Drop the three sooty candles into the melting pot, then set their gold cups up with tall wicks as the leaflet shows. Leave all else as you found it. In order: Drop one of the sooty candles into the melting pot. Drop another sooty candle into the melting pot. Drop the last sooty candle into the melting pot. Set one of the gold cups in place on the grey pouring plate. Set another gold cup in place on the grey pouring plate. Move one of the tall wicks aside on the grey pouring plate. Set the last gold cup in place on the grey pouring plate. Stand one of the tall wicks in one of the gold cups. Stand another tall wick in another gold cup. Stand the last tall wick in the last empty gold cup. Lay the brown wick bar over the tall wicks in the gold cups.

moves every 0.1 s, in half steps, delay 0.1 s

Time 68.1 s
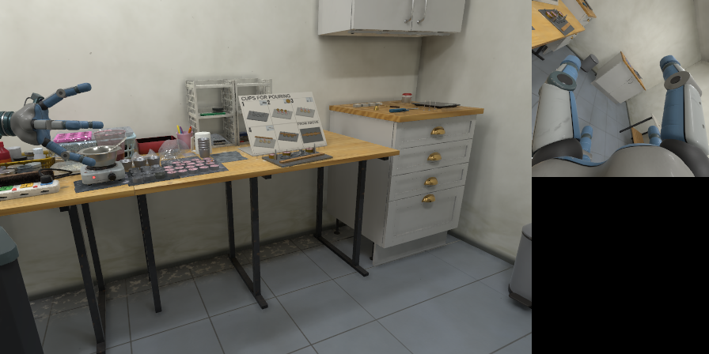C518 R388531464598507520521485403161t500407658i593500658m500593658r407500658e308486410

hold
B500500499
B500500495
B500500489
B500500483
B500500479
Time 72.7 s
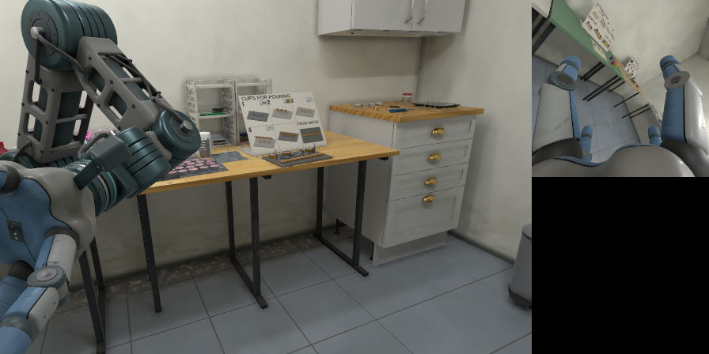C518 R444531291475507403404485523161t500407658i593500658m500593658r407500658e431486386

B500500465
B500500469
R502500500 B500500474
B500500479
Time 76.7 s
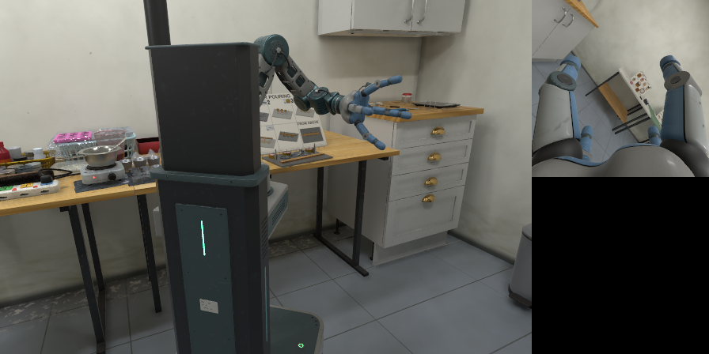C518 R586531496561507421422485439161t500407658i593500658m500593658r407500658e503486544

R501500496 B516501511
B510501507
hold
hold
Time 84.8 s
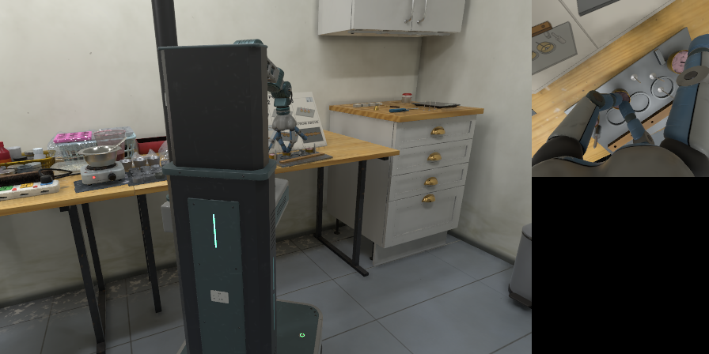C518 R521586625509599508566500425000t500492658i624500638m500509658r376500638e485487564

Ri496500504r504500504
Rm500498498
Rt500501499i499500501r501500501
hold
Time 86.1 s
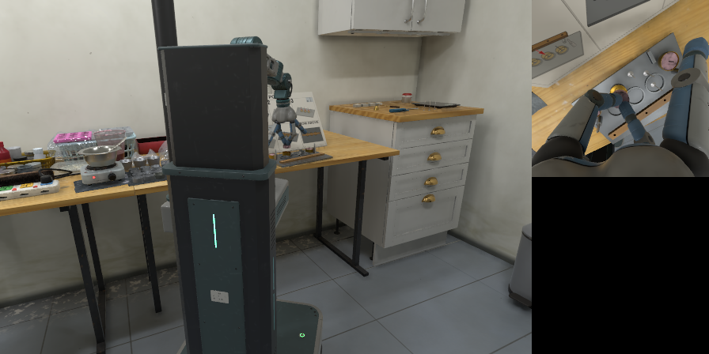C518 R521578625509599508566500425000t500491657i621500641m500510657r379500641e484485561

hold
hold
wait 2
Re509492497
R496496497
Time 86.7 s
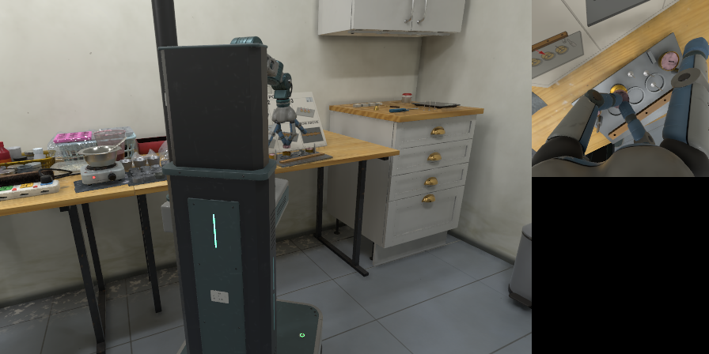C518 R521578625509599508566500425000t500491657i621500641m500510657r379500641e484485561

R485482492504494499500
R466464485510486498500
R449444476517478496500
R438436468519474497500
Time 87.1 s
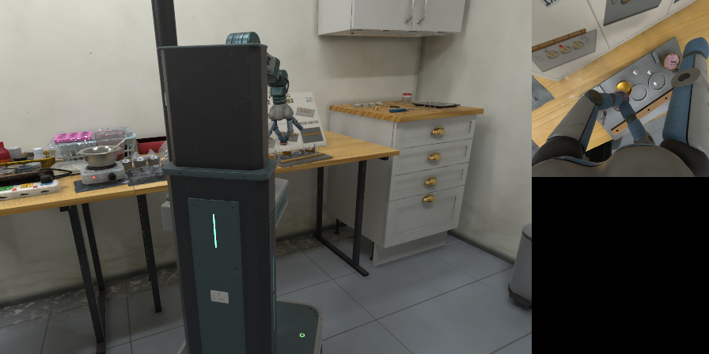C518 R516573623510599514571503430000t500491657i621500641m500510657r379500641e482482556

R426438465519470497500
R420446464515466496500
R419456462512466498500
R415464461510466499500
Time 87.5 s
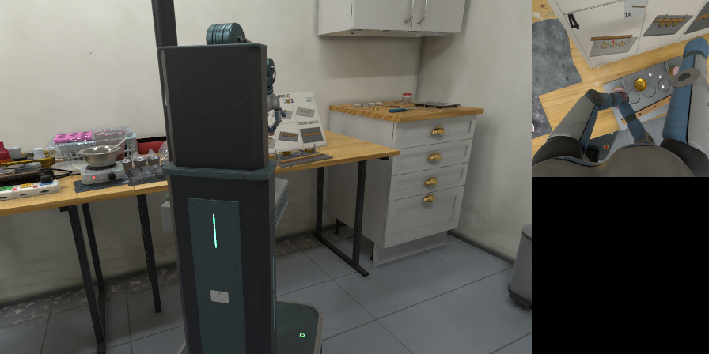C518 R500560617508596529586508449000t500491657i621500641m500510657r379500641e469478537

R415472461508464499500
R413478463506462499500
R413480461506464499500
R411482460506464499500
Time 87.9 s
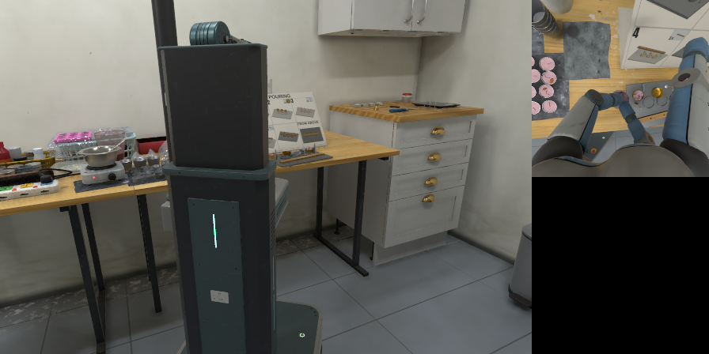C518 R482554609501593536596510474000t500491657i621500641m500510657r379500641e460478520

R411482460504464499500
R409484462504462499500
R409484460506462501500
R409484460506464501500
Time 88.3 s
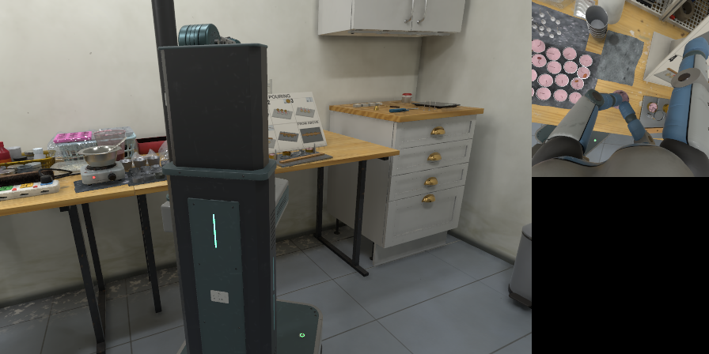C518 R463551600492592540600509500000t500491657i621500641m500510657r379500641e455481507

R409486460504464501500
R407488460504462499500
R407490460506462499500e518512462
R405490460506464501500e527510470
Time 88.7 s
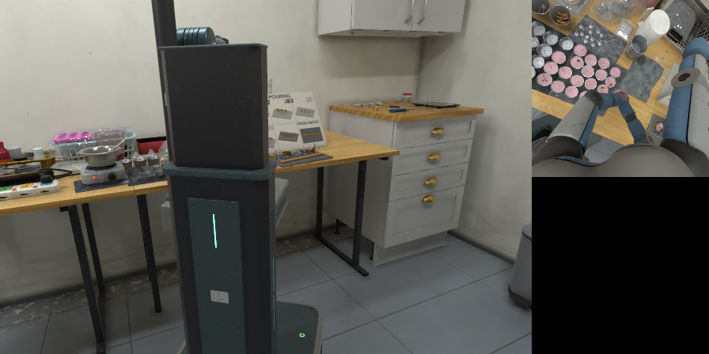C518 R443548592482590540596507527000t500491657i621500641m500510657r379500641e454484496

R405490460504464501500
R403492459504462501500
R401494459504462501500
R401496459504464501500
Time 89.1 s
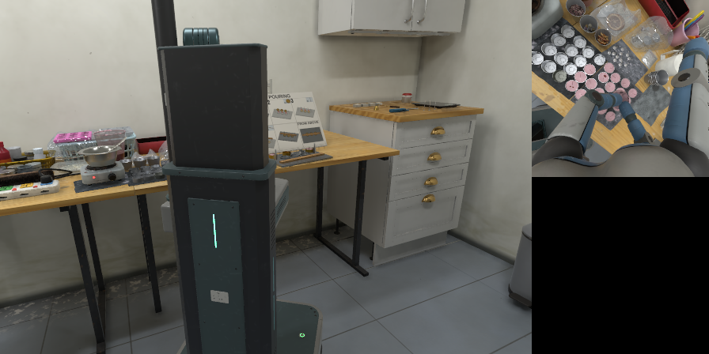C518 R422546583472589537585505552000t500491657i621500641m500510657r379500641e459485491

R401496459504464501500
R401496459504462501500
R401498459504462501500
R401500459504464501500
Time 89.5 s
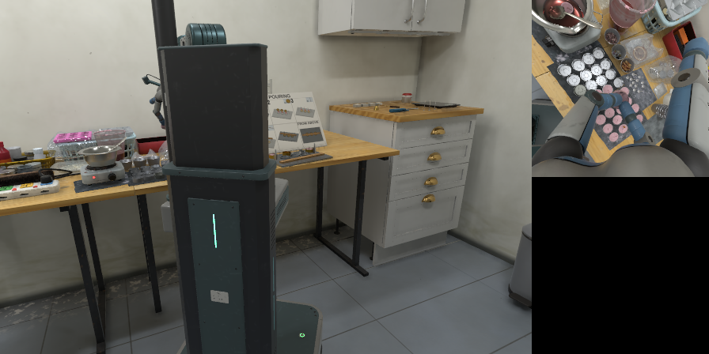C518 R401545575464588531568503573000t500491657i621500641m500510657r379500641e461482493

R401500459502464500500
R401500459502464502500
R401500459504464503500
R401498459504464501500
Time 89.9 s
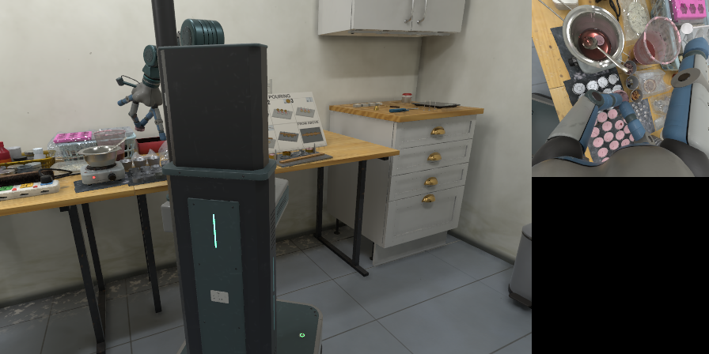C518 R379545566457588521547502588000t500491657i621500641m500510657r379500641e458479500

R401498461504466501500
R408500464502468502500
R429500471502474502500
R452500481502482502500
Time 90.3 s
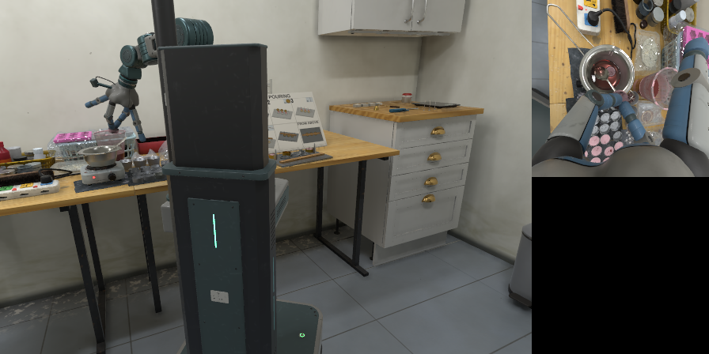C518 R359545557453587512525499597000t500491657i621500641m500510657r379500641e449477508

R475500490502490502500
hold
hold
hold
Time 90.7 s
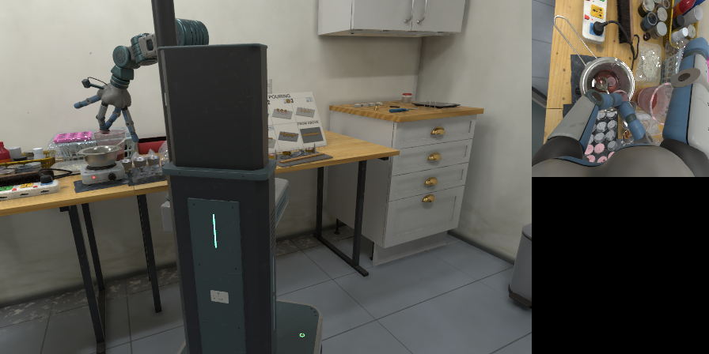C518 R354545555452587510518499598000t500491657i621500641m500510657r379500641e445477510

hold
hold
R502498500
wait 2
R500502500
R491518493
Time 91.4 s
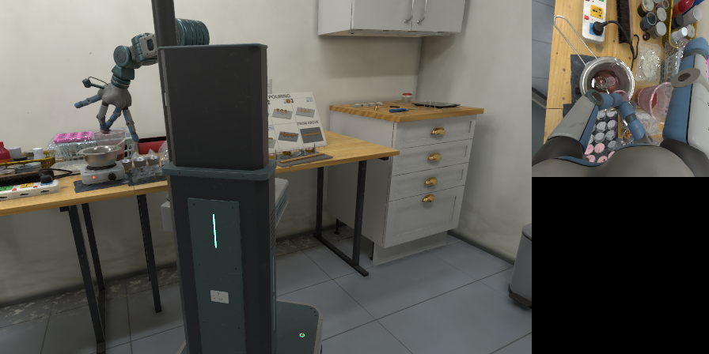C518 R355545555452587510518499598000t500491657i621500641m500510657r379500641e445477510

R480536483
R471550475498500500500
R470554473
R474550474
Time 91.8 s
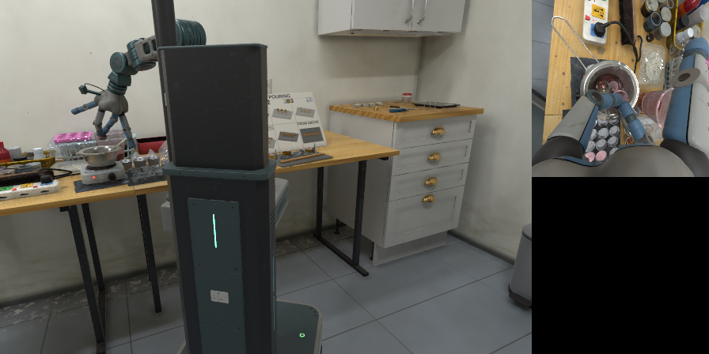C518 R351552553452587510518499598000t500491657i621500641m500510657r379500641e442478510

R477540478t500501500
R488522488t500501500m500499500
Rt500499500m500501500
Rt500497500m500503500
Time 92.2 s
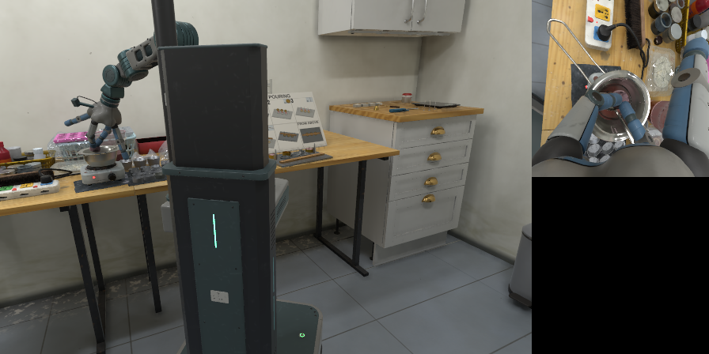C518 R346560548452587509519500598000t500491658i621500641m500510657r379500641e437478511

Rt500496500m500504500
Rt500496500
R500500500t500497500i502500498r498500498
hold
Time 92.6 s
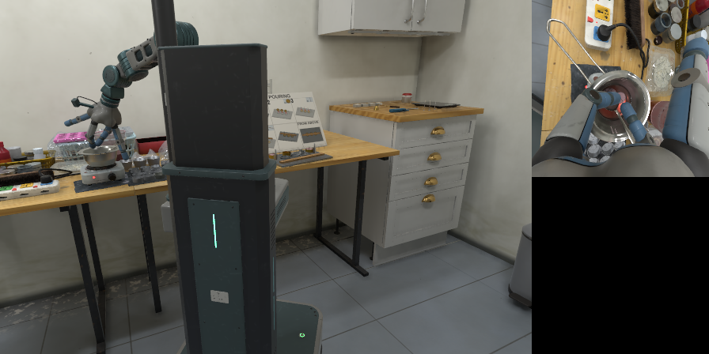C518 R346560548452587509519500598007t500487657i621500641m500513657r379500641e437478511

Ri503500497m500501500r497500497
hold
hold
R505482505500508500500e506500487
